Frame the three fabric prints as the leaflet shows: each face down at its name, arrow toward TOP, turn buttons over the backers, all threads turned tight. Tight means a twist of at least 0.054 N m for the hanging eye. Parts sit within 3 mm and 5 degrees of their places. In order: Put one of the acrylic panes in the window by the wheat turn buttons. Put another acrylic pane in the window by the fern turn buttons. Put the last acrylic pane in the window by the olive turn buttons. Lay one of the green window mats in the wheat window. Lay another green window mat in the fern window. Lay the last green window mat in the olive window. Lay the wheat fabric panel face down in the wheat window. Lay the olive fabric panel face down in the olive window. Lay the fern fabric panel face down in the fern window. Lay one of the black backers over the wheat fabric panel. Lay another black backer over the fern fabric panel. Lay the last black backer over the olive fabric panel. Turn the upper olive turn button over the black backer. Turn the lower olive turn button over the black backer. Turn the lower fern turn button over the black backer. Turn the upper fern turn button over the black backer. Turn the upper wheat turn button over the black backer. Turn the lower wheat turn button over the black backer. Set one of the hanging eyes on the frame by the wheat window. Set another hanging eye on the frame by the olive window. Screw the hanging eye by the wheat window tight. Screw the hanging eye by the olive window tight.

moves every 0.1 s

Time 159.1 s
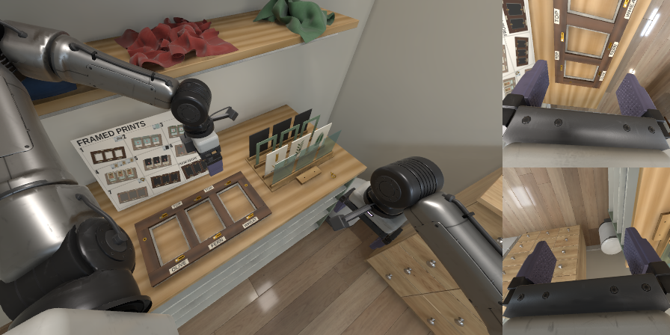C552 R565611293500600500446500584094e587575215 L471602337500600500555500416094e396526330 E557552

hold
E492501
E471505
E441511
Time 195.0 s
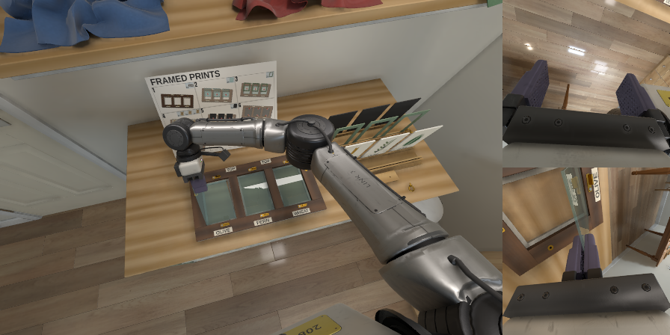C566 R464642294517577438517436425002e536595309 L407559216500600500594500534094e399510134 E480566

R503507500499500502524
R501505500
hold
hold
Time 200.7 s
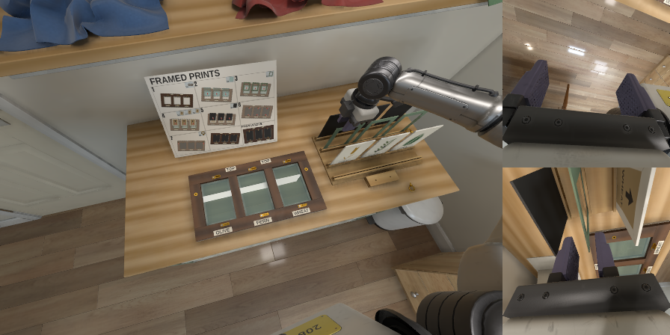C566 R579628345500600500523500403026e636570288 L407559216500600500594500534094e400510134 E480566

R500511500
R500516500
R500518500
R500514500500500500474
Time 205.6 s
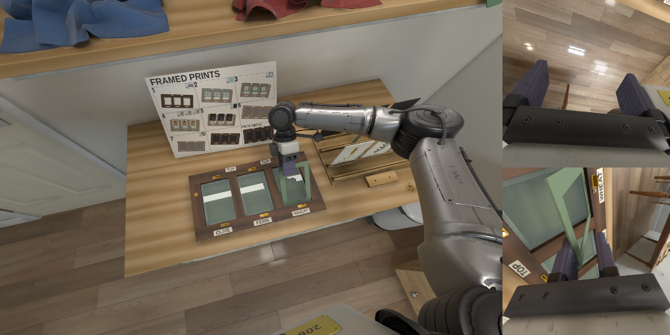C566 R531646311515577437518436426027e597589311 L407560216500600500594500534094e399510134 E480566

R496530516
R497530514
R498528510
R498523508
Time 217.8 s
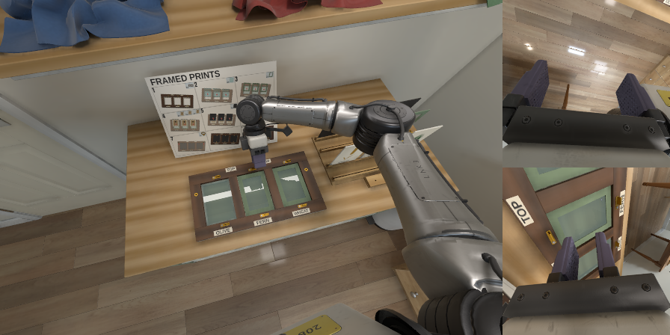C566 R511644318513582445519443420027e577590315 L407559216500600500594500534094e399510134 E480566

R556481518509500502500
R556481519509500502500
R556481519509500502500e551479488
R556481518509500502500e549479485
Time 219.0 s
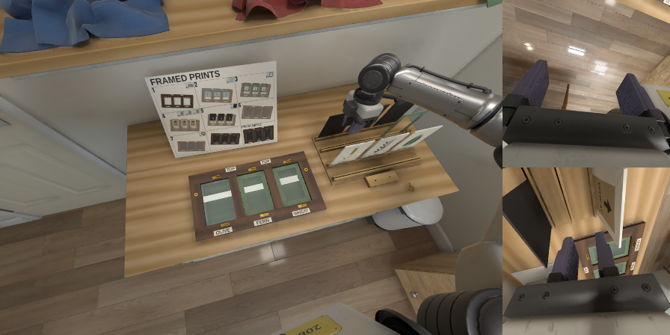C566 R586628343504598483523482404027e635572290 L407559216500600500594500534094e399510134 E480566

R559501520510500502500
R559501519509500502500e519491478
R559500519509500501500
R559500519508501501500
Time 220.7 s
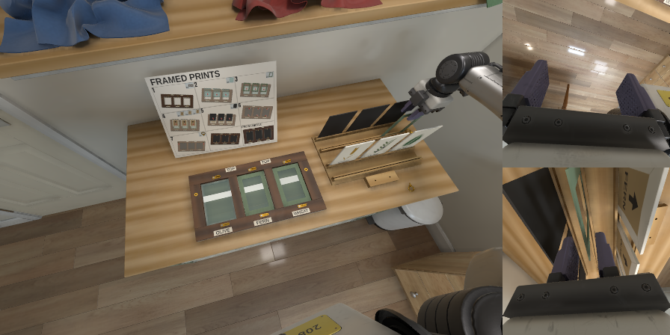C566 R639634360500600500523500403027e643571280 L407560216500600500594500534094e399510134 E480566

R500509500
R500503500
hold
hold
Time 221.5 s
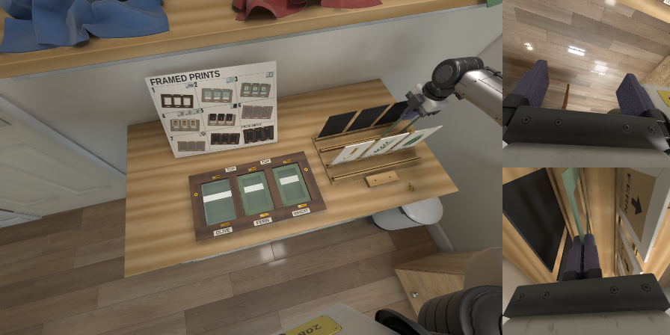C566 R640636360500600500523500403002e643572280 L407560216500600500594500534094e399510134 E480566

R500494501
R499488500
R495481499
R488477497
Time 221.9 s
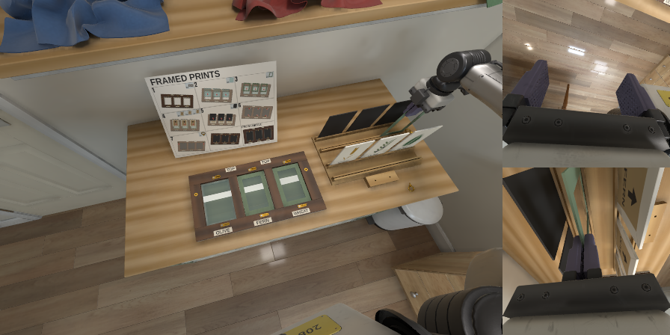C566 R638630359500600500523500403002e643570280 L407560216500600500594500534094e399510134 E480566

R471481493
R455489489
R443496486e501496500
R437500485500500500500e497497505
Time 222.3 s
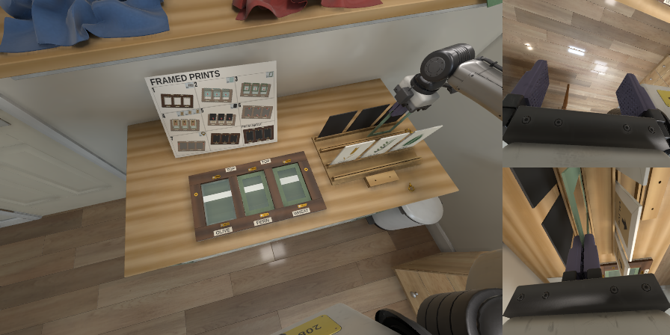C566 R618626355500600500523500403002e645568278 L407559216500600500594500534094e399510134 E480566

R435500485
R435500484
R434501484
R434501485
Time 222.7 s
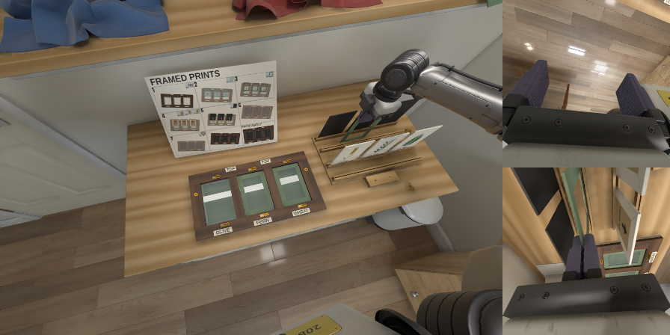C566 R590626348500600500523500403002e641569283 L407559216500600500594500534094e399510134 E480566

R435500485
R435500484e477504525
R435501483499500500500e473504527
R437501482497500500500e467506529
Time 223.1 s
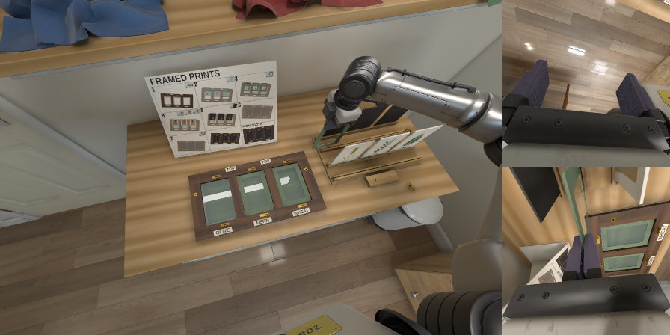C566 R562626341501600500523499403002e631571294 L407559216500600500594500534094e399510134 E480566

R438502478494500499500e462506530
R439504475491500497500
R440505472489500497500
R441505471488500497500
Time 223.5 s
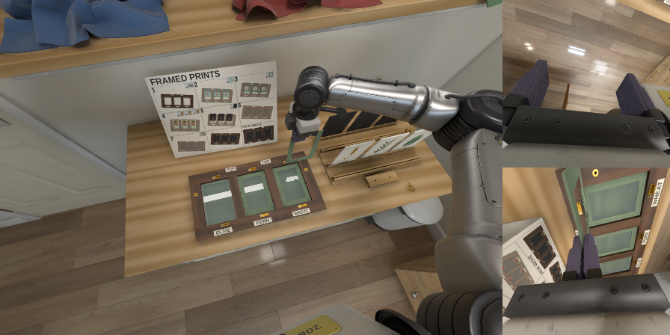C566 R535628330504599486523485404002e612575307 L407559216500600500594500534094e399510134 E480566

R442505471488500496500
R442505471488501496500
R442505470488501496500e442509516
R441505470487500496500e440509512
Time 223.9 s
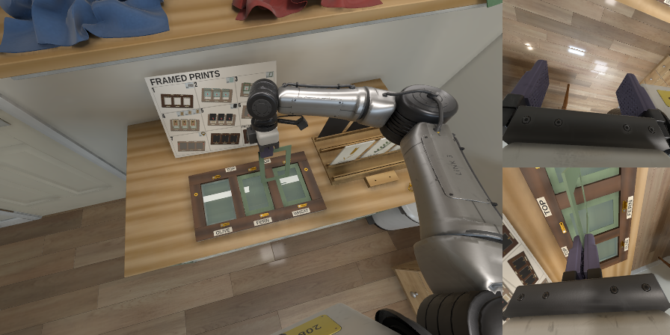C566 R510630317511594468520466408002e589580315 L407559216500600500594500534094e399510134 E480566

R441504471488500496500e439511507
R442504471488501497500e439513502
R442504470488501497500e440514497
R442504471488500496500e438514492
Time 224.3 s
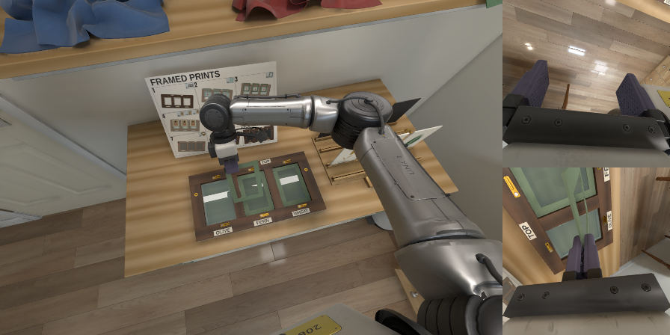C566 R485632304516586451517449416002e562586317 L407560216500600500594500534094e399510134 E480566

R443505472488500496500e438512488
R448506474489500497500e443510485
R462510480492501498500
R476514488495501499500
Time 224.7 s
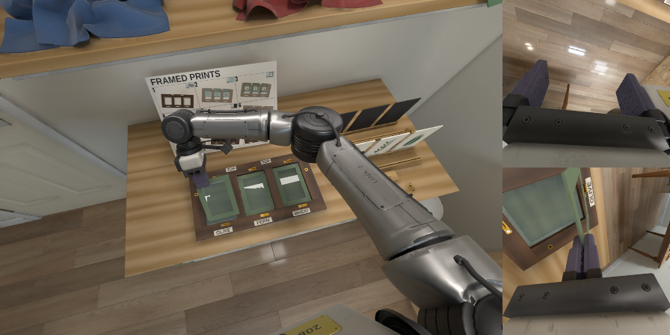C566 R465635294519577439514437424002e538590311 L407559216500600500594500534094e400510134 E480566

R489513495
R497510499500500500500
hold
hold
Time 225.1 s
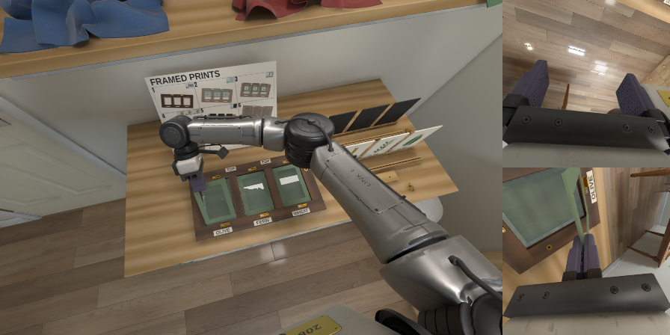C566 R463638294520576439514436425002e534593309 L407560216500600500594500534094e399510134 E480566

hold
R499506500
R499512500
R498510499
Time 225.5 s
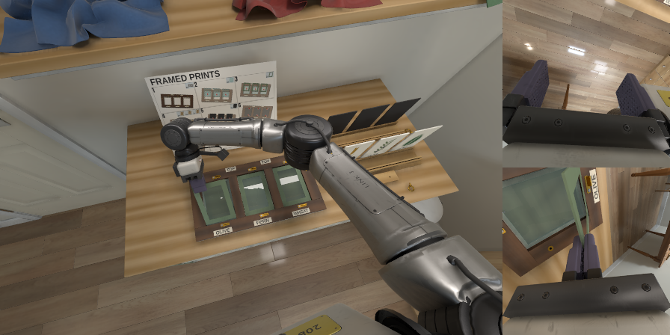C566 R463641294520576439514436425002e534594308 L407560216500600500594500534094e399510134 E480566

R497503500
R501500501499500503500
R505501501499500506500
R505504500499500505500
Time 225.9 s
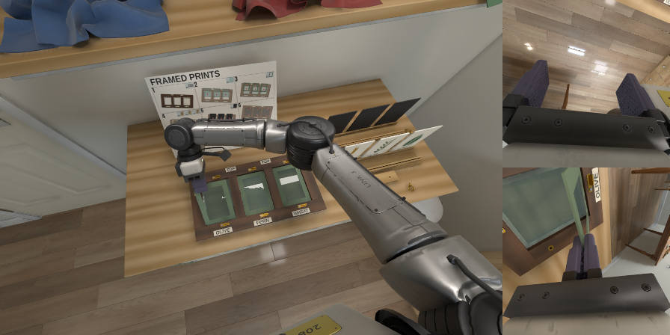C566 R464642294516577438517436425002e536596308 L407560216500600500594500534094e399510134 E480566

R502505500499500502525
R500504500
hold
hold
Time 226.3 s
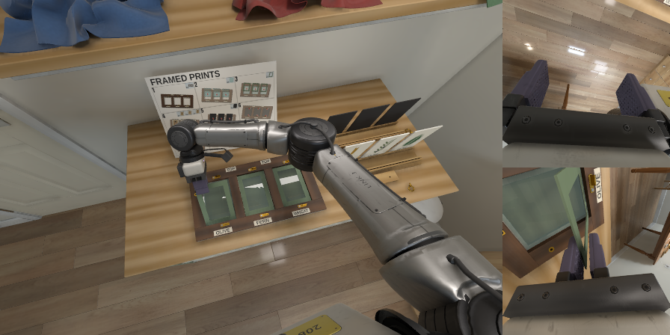C566 R464644294515576437518436426017e537597308 L407560216500600500594500534094e399510134 E480566

hold
hold
R500502501
R498513508
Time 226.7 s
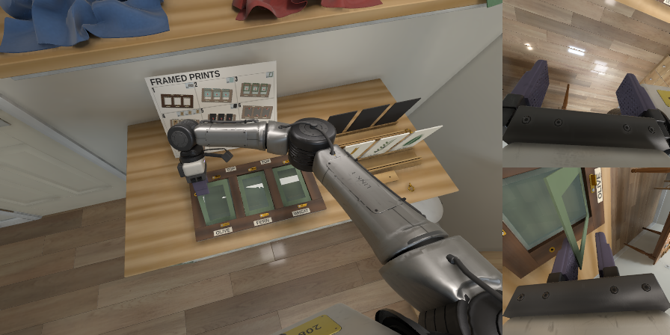C566 R464644294515576437518436426027e537597308 L407560216500600500594500534094e399510134 E480566

R497525515
R496530516
R496530514
R497527510
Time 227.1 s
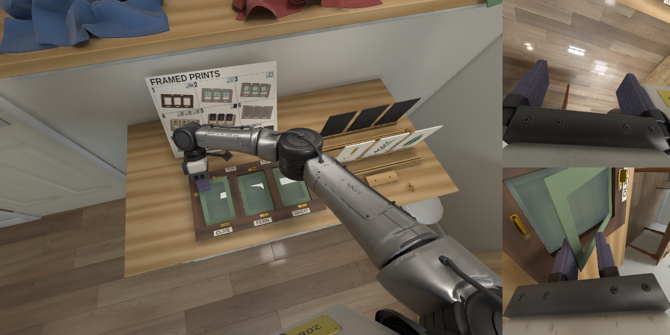C566 R462657301515576437518435426027e531601304 L407560216500600500594500534094e399510134 E480566

R499524508e488505492
R498515508
R497506511
R497500511
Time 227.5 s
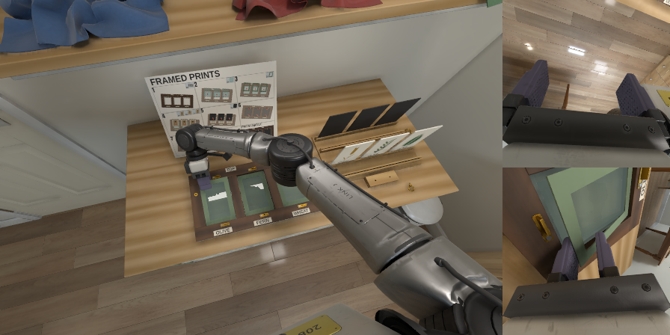C566 R462662305515576437518435426027e525602301 L407559216500600500594500534094e399510134 E480566

R498497509
R498493508
R498489507
R499481502
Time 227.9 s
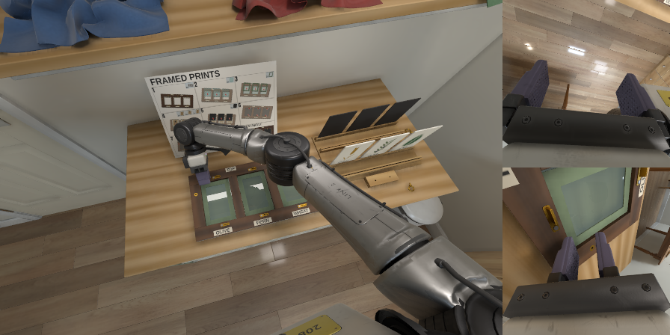C566 R461659308515576437518436426027e523600300 L407559216500600500594500534094e399510134 E480566

R501475497
R503476494
R502482493
R501490495
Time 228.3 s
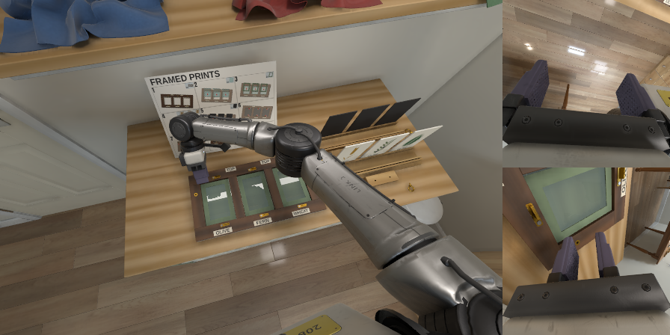C566 R461650305515577438518436425027e528597305 L407559216500600500594500534094e399510134 E480566

hold
hold
hold
R508499501501500500500
R519496503503500501500e525495513
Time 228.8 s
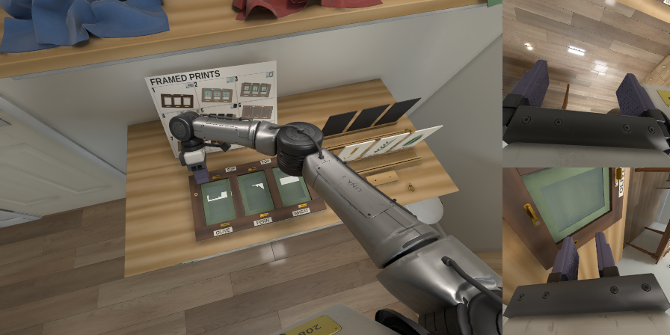C566 R463649305515577438518436425027e531597306 L407559216500600500594500534094e400510134 E480566

R535493508506500502500
R547490511508500502500
R556489511509500502500
R559488511510500502500e567486514
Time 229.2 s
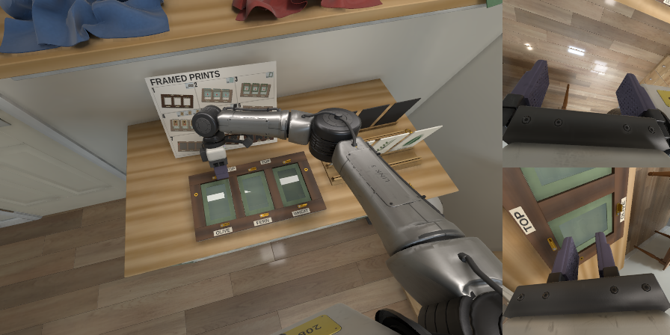C566 R481645309513584447520445418027e554594314 L407560216500600500594500534094e399510134 E480566

R559487512510500502500e565483509
R559487513510500502500e564484503
R559488512510500502500e563485498
R559488512510500502500e563484493
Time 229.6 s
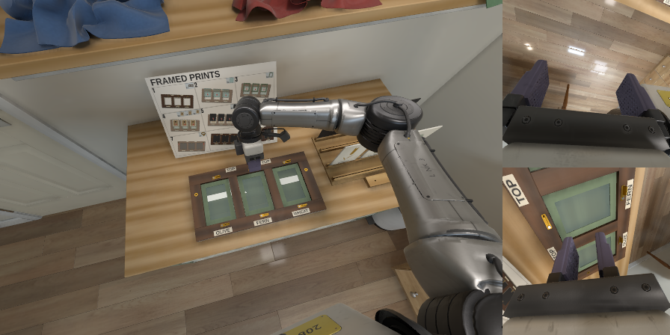C566 R507640314509592461521460411027e582587315 L407560216500600500594500534094e399510134 E480566

R559487512510500502500e560483489
R559487512509499502500
R559487512509499502500
R559487512510500502500
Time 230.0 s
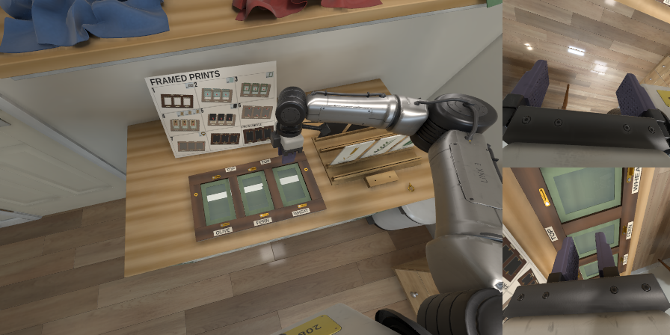C566 R532634319506597475523474406027e608580309 L407560216500600500594500534094e399510134 E480566

R559488512510500502500
R558488512510500502500
R559490513510500502500
R560494512509500502500
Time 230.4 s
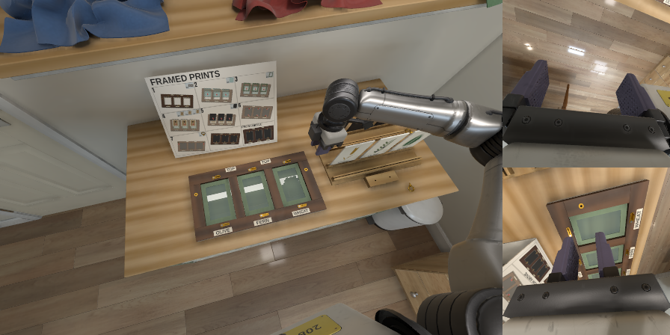C566 R558629325503599490523490403027e630574294 L407560216500600500594500534094e399510134 E480566

R561498512508500502500
R560500511507500502500
R558501511
R553501510502500500500
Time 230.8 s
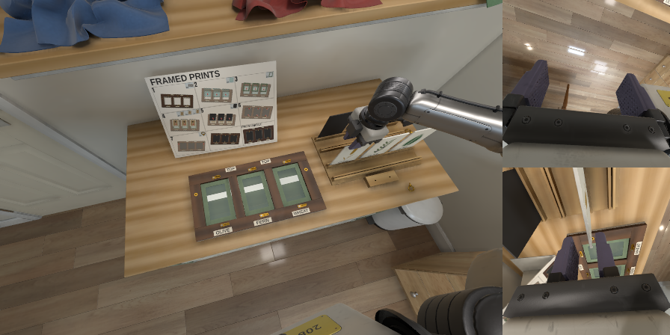C566 R584629329500600499523499403027e645569277 L407560216500600500594500534094e399510134 E480566

R540500507
R525500504
R512501502
hold
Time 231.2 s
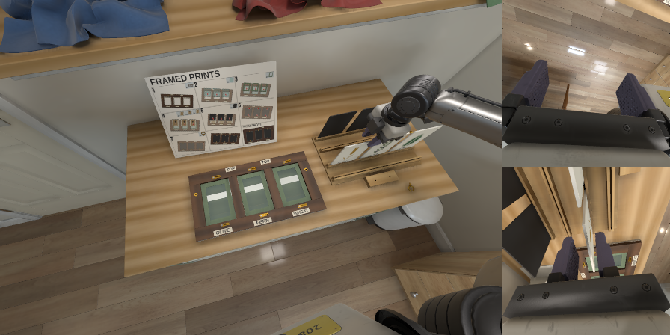C566 R596629332500600500524500403027e649568271 L407560216500600500594500534094e399510134 E480566

hold
hold
R499507500
R500514500
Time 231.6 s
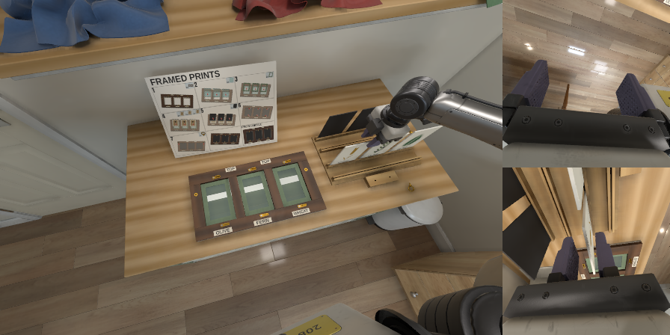C566 R596631331500600500524500403027e649568271 L407560216500600500594500534094e399510134 E480566

R500517500
R500516499500500500474
R500510499
hold
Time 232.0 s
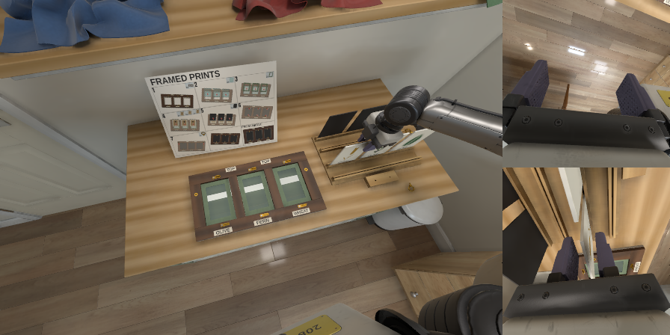C566 R596636331500600500524500403026e648569272 L407560216500600500594500534094e399510134 E480566

hold
hold
R500500500
hold
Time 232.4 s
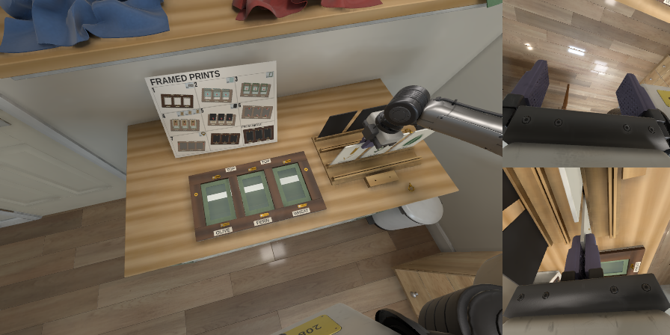C566 R596636331500600500524500403003e648569272 L407560216500600500594500534094e399510134 E480566

hold
R500499500
R500495500
R499489500
R496480499500501500500
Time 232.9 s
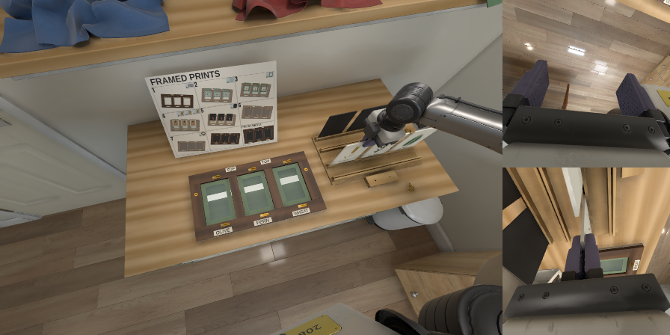C566 R596633331500600500523500403003e649569271 L407560216500600500594500534094e399510134 E480566

R490475498500504500500
R480478495499512500500
R471485492499523500500e492500514
R465490491499535499500e489501518
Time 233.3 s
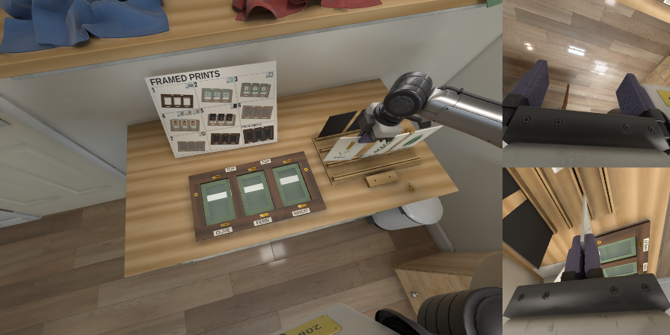C566 R587625329501600499498500400003e647568274 L407560216500600500594500534094e399510134 E480566

R465494491498544498500e487501521
R466497490497547498500
R466498490496548497500
R467500490495549495500
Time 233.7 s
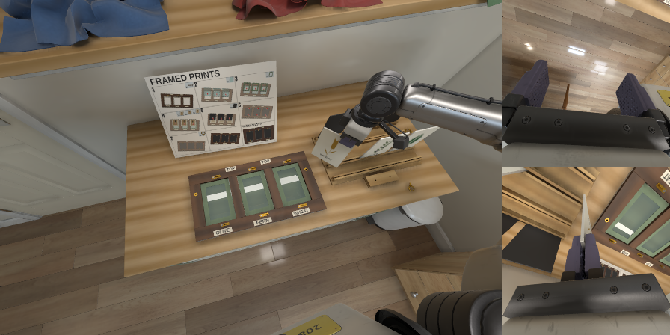C566 R572623324503600493434497425003e641569283 L407559216500600500594500534094e399510134 E480566

R466501490495549494500
R466501490494549492500
R466501489493549490500
R467502489493548487500e470506526
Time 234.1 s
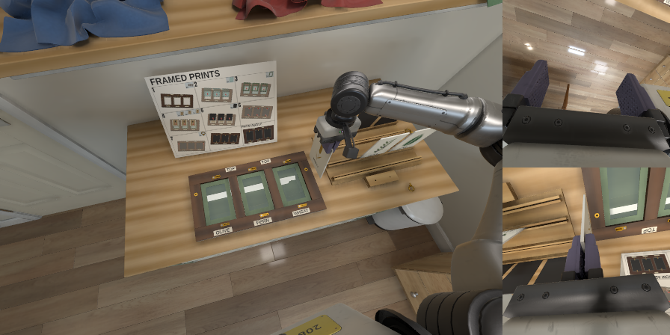C566 R557624320508598481401505487003e630572295 L407559216500600500594500534094e399510134 E480566

R468503489493547486500e470504524
R469506489493546483500e468506523
R470509490492545481500e468508521
R470511490492544478500e465509520
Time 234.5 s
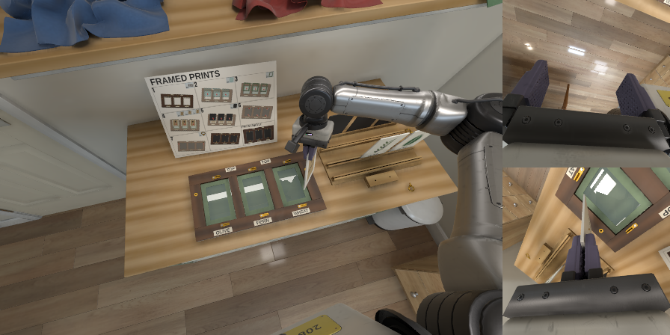C566 R544627315514592462419532549003e616575305 L407559216500600500594500534094e399510134 E480566

R471512489492542476500e464510518
R473514489492539474500e464509516
R475514491493535475500e468511512
R481515493495526480500e475511508
